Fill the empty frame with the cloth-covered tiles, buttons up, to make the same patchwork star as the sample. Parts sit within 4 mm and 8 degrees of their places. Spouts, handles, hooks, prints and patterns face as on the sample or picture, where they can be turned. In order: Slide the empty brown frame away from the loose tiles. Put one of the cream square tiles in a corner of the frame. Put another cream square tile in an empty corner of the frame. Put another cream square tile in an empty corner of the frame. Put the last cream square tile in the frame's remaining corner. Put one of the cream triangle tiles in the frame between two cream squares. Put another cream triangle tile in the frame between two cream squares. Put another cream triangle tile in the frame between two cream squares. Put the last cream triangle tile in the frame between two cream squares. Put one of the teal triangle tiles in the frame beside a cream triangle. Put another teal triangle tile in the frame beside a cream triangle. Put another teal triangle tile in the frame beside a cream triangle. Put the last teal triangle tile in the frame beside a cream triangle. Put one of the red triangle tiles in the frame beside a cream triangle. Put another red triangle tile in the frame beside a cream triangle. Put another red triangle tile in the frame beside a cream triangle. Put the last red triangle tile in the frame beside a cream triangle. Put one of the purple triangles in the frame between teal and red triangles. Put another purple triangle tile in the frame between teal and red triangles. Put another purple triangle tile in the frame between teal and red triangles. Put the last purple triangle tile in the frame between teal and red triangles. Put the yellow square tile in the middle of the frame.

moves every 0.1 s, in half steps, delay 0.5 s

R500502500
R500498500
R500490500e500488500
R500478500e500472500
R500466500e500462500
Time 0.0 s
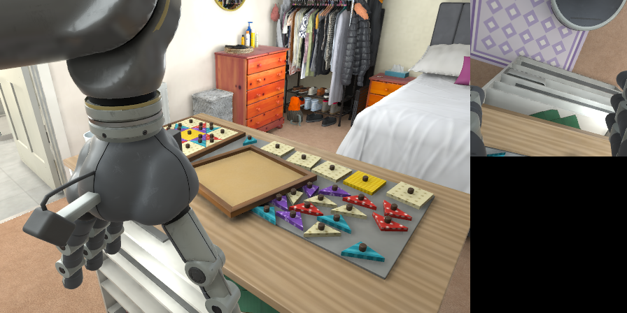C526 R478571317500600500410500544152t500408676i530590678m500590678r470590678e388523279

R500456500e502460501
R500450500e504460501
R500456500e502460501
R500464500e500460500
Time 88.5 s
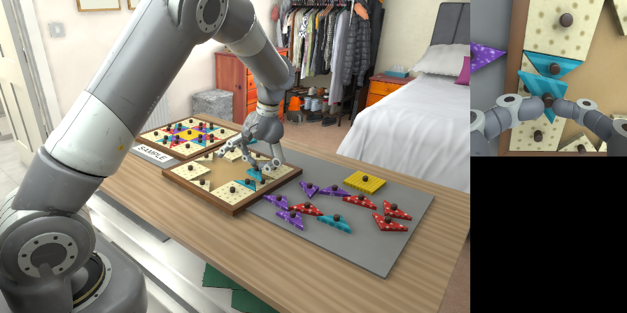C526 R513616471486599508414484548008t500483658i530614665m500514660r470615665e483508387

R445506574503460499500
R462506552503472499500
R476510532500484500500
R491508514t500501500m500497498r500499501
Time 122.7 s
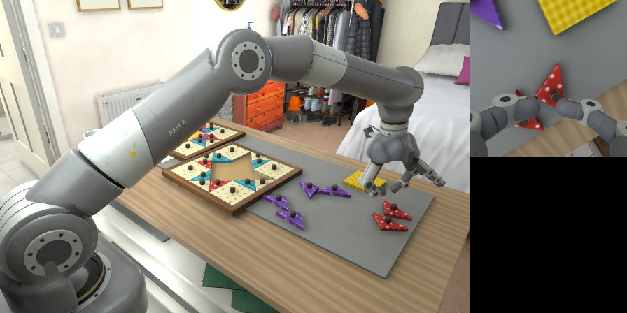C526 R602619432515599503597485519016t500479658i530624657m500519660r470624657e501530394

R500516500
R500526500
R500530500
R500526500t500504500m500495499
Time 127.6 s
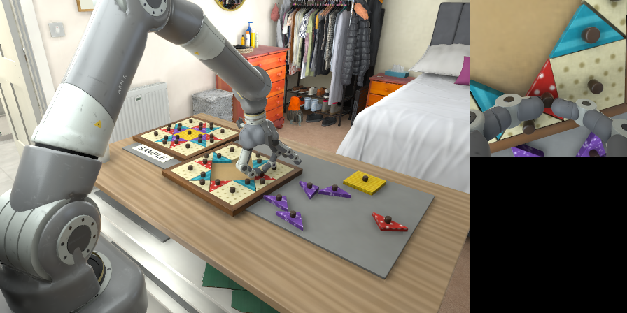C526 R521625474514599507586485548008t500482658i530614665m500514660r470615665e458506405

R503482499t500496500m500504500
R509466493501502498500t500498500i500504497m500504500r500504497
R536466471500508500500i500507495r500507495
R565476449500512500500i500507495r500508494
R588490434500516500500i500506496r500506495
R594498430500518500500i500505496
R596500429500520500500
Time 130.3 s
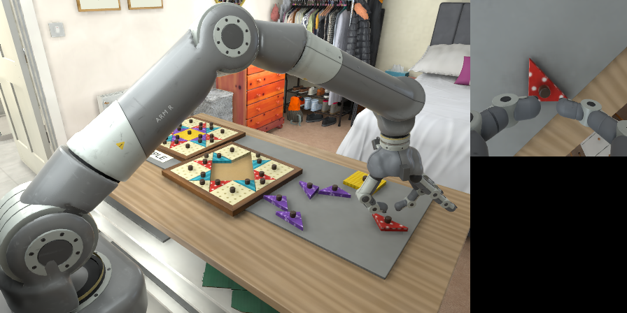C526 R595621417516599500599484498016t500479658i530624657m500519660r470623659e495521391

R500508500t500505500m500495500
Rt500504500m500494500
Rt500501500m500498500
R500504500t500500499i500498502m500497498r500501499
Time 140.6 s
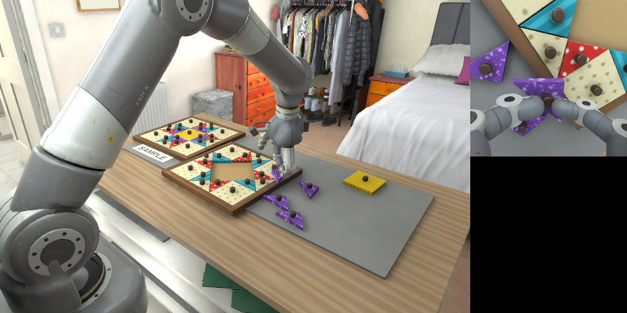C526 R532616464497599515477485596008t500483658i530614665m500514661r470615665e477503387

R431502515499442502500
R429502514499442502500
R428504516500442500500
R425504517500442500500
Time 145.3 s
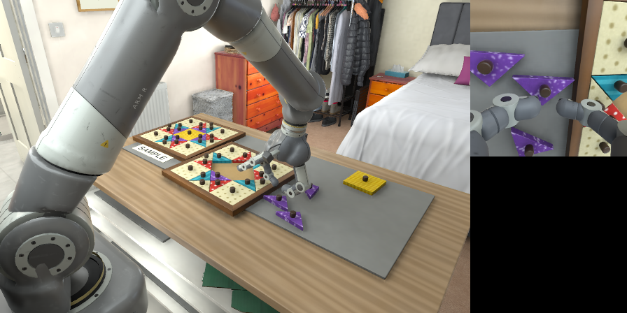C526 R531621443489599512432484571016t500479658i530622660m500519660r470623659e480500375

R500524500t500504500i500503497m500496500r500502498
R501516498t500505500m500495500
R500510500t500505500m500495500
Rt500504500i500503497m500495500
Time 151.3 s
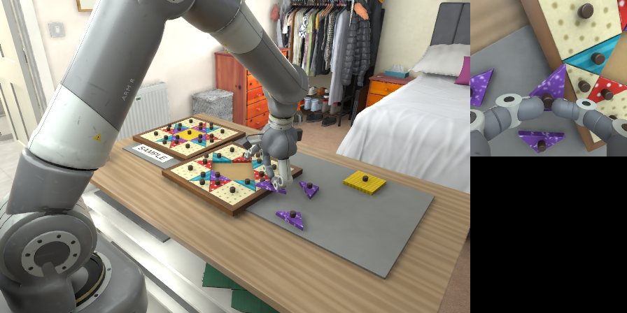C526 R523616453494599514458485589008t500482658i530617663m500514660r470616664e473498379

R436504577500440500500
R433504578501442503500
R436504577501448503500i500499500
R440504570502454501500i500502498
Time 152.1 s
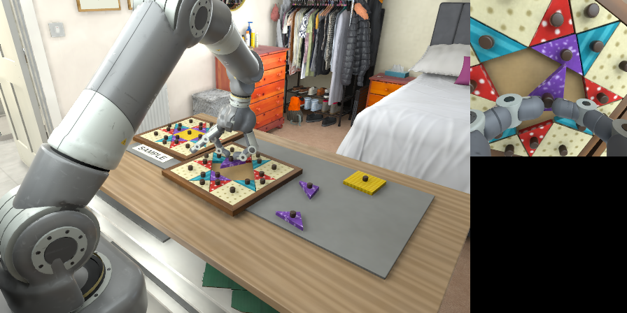C526 R494617487484599503404484522008t500483658i530615665m500514660r470615665e476510399

hold
R500502500500500500500
hold
R500504500
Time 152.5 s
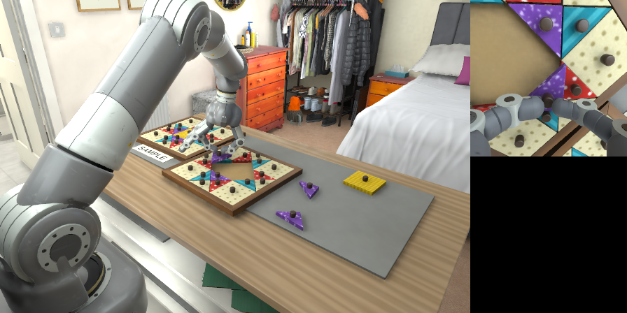C526 R487618496485599500401485504008t500483658i530614665m500514660r470615665e476515406

R501514498500498500500
R503526499500494500500
R502532501
R500528500
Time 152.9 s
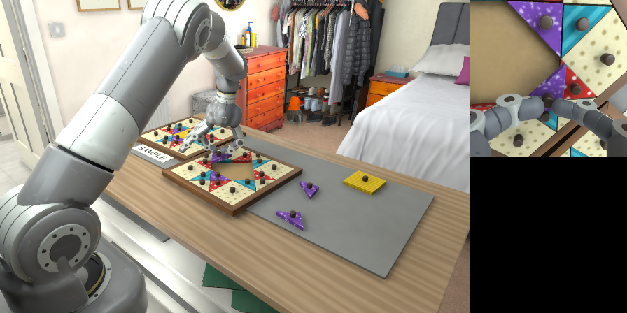C526 R487618496484599500401484504008t500483658i530614665m500514660r470615665e476515406

R497518501
R495510502
R497508503
R499508502
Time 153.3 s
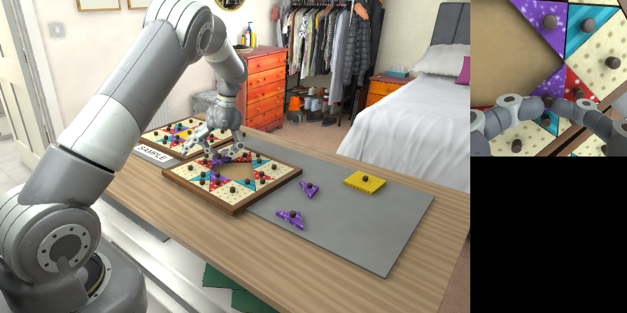C526 R487622496484599500401484501008t500483658i530614665m500514660r470615665e476517406

R500506500
hold
hold
Rt500501499m500498499
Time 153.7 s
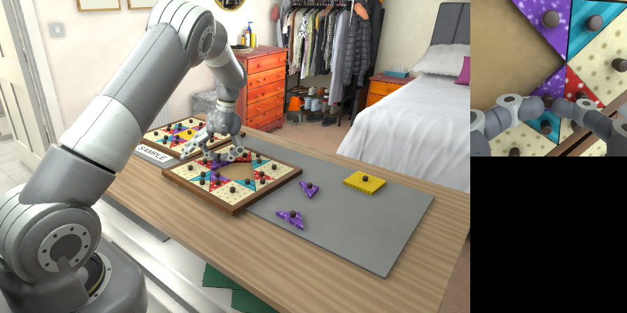C526 R487625496484599500401484501008t500483658i530614665m500514660r470615665e477518408

R500502500498500499500t500501500m500499500
Rt500499500m500501500
R500498500500500500500t500498500m500502500
R501484498t500496500m500504500
R505470491502504501500t500497500i500504497m500504500r500504497
R523466466500514500500i500507495r500507495
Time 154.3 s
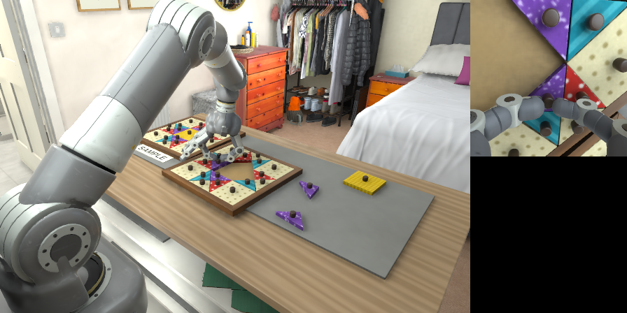C526 R487626496484599500401485501008t500483658i530614665m500514660r470615665e477519408

R544472437500524500500i500507495r500508494
R561484416500532500500i500506496r500506495
R566496407500536500500i500505496
R566502407499540502500
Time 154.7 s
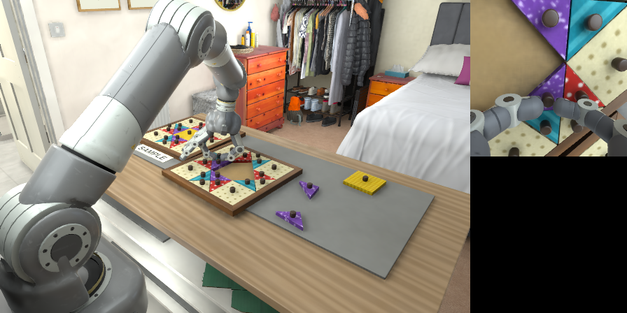C526 R487623496485599500401485502013t500481658i530614665m500517661r470615665e476517407

R566502407499542502500r500503497
R567502405500542500500r500503497
R565502404500542500500
R567502405498542499500r500504497
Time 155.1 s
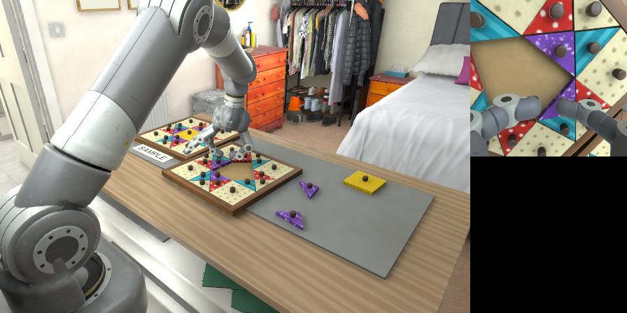C526 R497618481485599503404485521016t500480658i530623659m500519661r470623659e477507393

R566502407498540499500
R566502407500540500500r500502498
R566502407500538500500
R561504414498534499500
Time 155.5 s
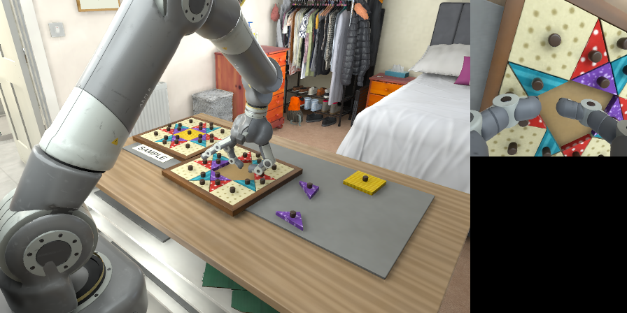C526 R510618463486599508413484547016t500479658i530624657m500519661r470622659e477501383

R553508426498528499500
R536514449500520500500
R520518469500512500500
R509514486
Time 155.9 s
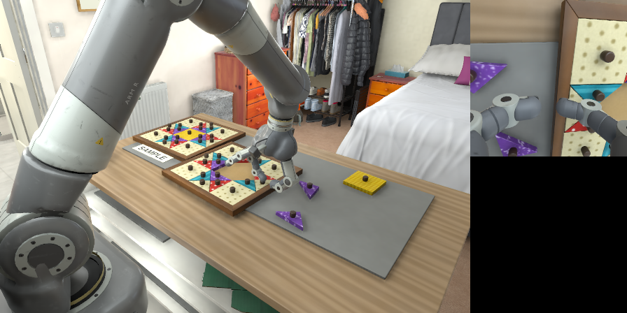C526 R524618442489599512433484572016t500479658i530624657m500519661r470625657e476497373

hold
R500502500498500499500
hold
hold
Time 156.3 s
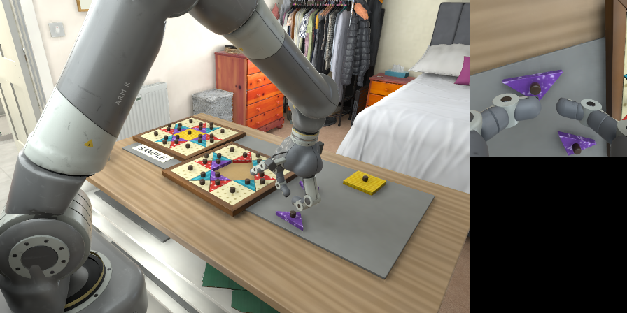C526 R536620425492599514451484586016t500479658i530624657m500519661r470625657e477496366

R500514500
R500526500
R500530500
R500526500t500504500m500495499e505504508
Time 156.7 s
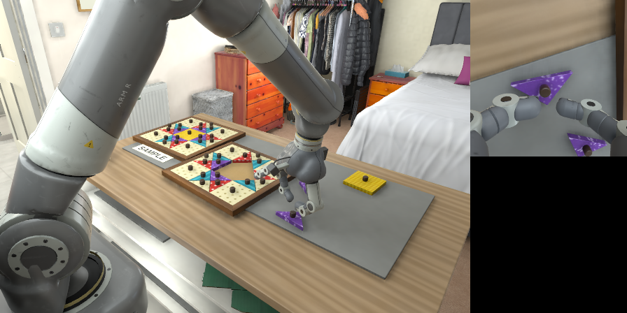C526 R537621424492599513452485587016t500479658i530624657m500519661r470625657e477496367

R500518500t500505500m500494499e500502506
Re497500501
R500504500t500504500m500495500
Rt500499499m500499499
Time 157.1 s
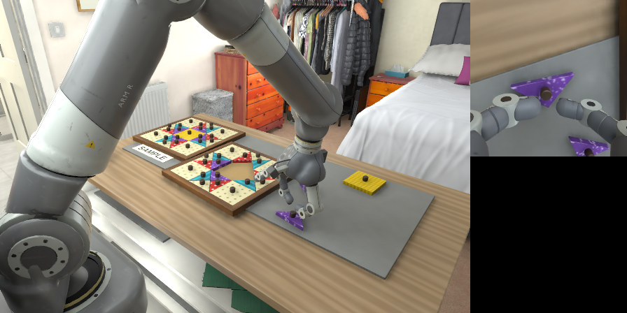C526 R537624424492599513452485587016t500479658i530624657m500519661r470625657e479498368

Rt500500499i500496503m500498498r500496504
R500500500i500494505r500494505
R500484500t500501500i500494505m500497499
R498466506i500495504
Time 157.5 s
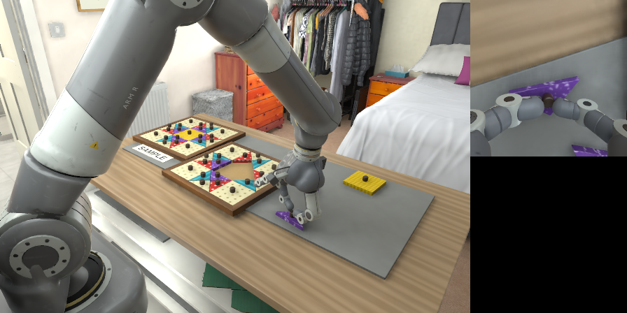C526 R537627424492599513452485587008t500483658i530624657m500515660r470625657e480498369

R486454533i500496504r500496503
R474456565502498501500t500502499i500497503r500496503
R464474591500496500500
R459492606500496500500i500501499
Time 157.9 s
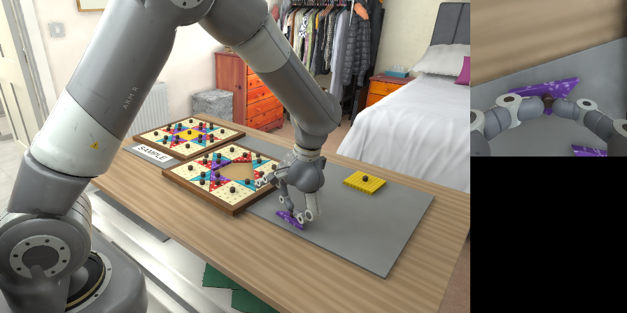C526 R537627424492599513452485587008t500482658i530621659m500514660r470622660e480498369

R457502612500496500500
R455502611
R455502611500496500500i500500499
R456502609502496501500i500498501
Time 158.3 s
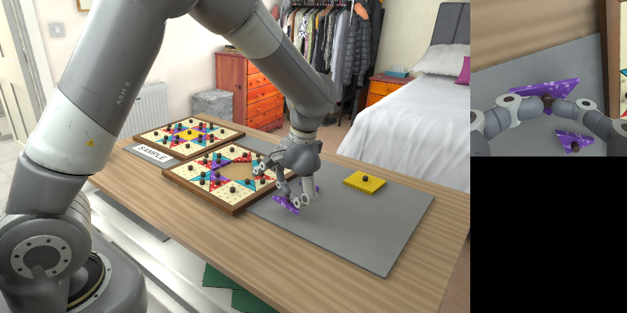C526 R533617434493599514451484586008t500482658i530616664m500513660r470616664e475496372

R458504610502496501500i500497502
R458502608
R458504602503498499500
R463504591503496499500
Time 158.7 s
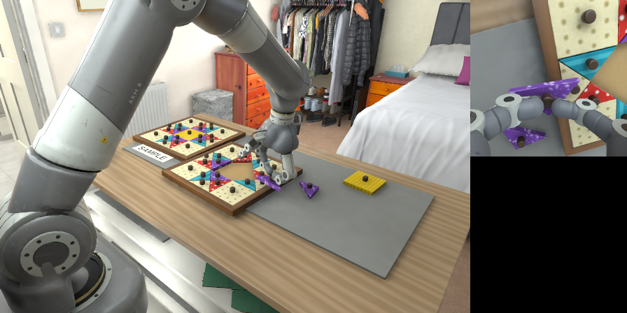C526 R524616459492599513449485585008t500482658i530618663m500513660r470615665e476501384

R473508567
R485510541
R494508517
R499502504
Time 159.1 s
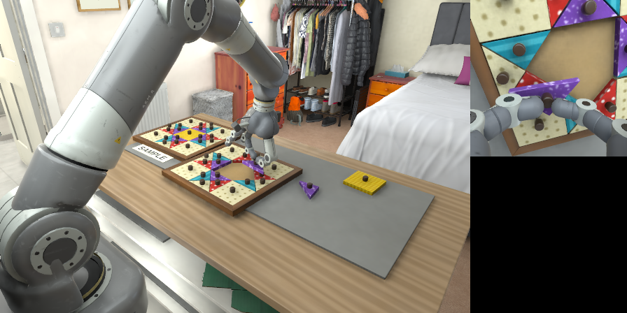C526 R515616480491599512447485584008t500482658i530615665m500513660r470615665e477507394

hold
hold
hold
hold
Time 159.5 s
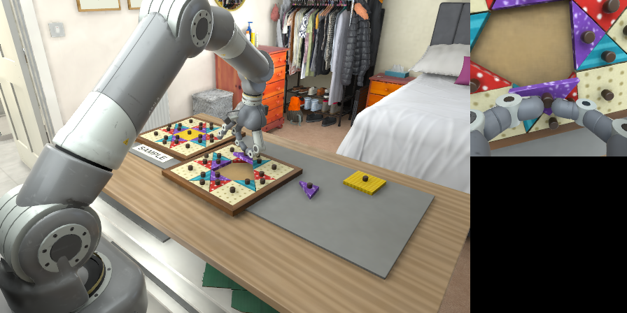C526 R509618496491599512446485583008t500482658i530614665m500513660r470615665e476514404

hold
R503502499
hold
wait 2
R500516500500498500500
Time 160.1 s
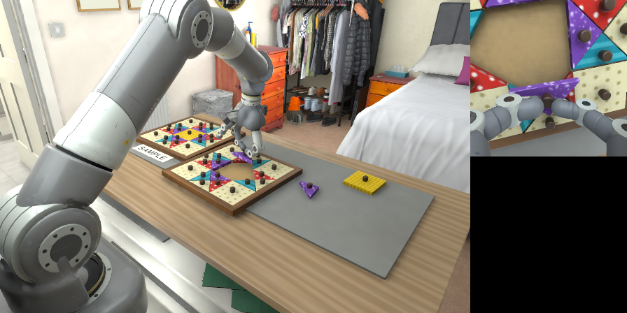C526 R509618496491599513446484583008t500482658i530614665m500513660r470615665e476514404

R500528500500496500500
R501532498500496500500
R501526498
R500518500
R501512503
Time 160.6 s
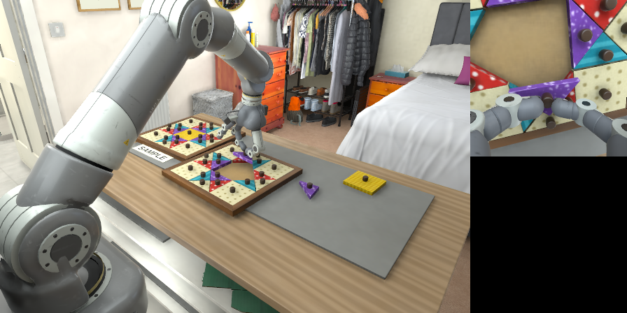C526 R509618496491599513446484583008t500482658i530614665m500513660r470615665e476514404

R502510501
R502508501
hold
hold
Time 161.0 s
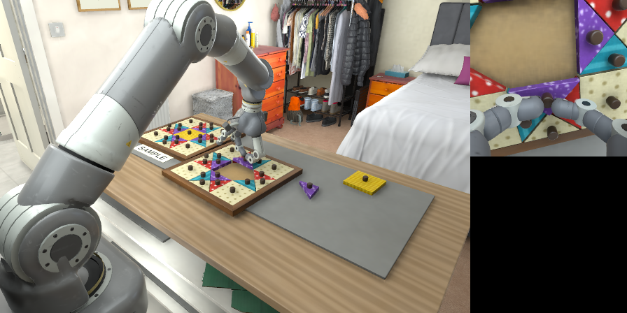C526 R509624496491599513444484581008t500482658i530614665m500513660r470615665e477516405

hold
hold
Rt500501499m500499499
Rt500499500m500499500
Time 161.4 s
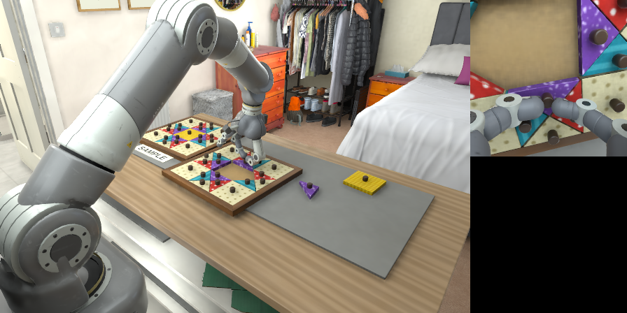C526 R510625497491599513444484581008t500482658i530614665m500514660r470615665e478517406

Rt500498500m500502500
R500498500t500497500m500503500
R501484498t500497500i500502499m500505500r500502499
R507470494500502500500i500506496r500506496
R528468476500508500500t500499500i500507494r500507494
R554472456500512500500i500506495r500506495
R573484439500516500500i500504496r500505496
R583496430499518502500i500503497
R585502431499520502500i500505496
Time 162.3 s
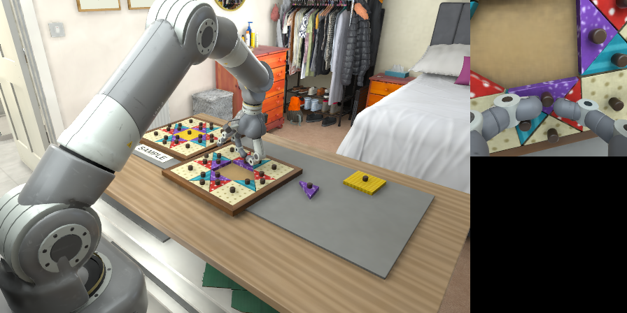C526 R510624497491599513444484581013t500480658i530615665m500516660r470615664e478517405

R587504430500520500500r500503497
R587502430498520499500
R585502431498520499500i500504496
R578506437500518500500
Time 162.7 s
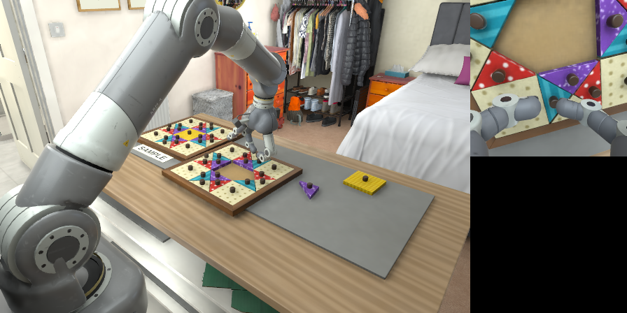C526 R520618488493599514451484586016t500479658i530620661m500519660r470621660e479513399

R567510446500514500500i500503497
R546514461500508500500i500503497r500504496
R527518478500506500500
R512512491
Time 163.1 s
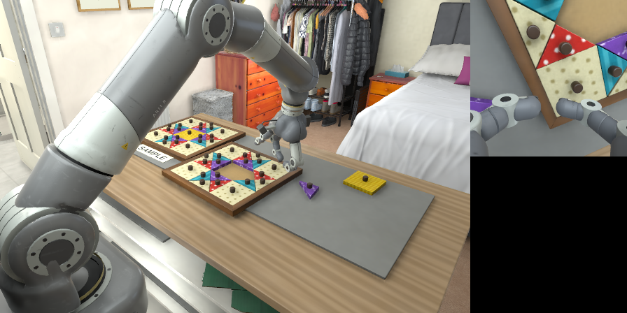C526 R539618472494599515465484592016t500479658i530622659m500519660r470622659e485512392

hold
R498502499i500503497
hold
R500504500
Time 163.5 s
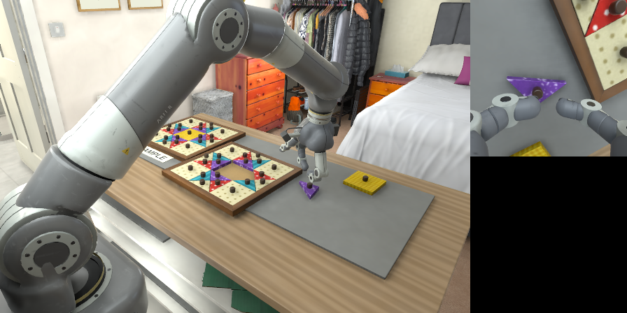C526 R554620460495599515476484596016t500479658i530621660m500519660r470622659e491514387

R500514500i500503497
R498526499499500497500
R498530499i500503497
R500526500500500500500t500504500i500506495m500495500r500502498
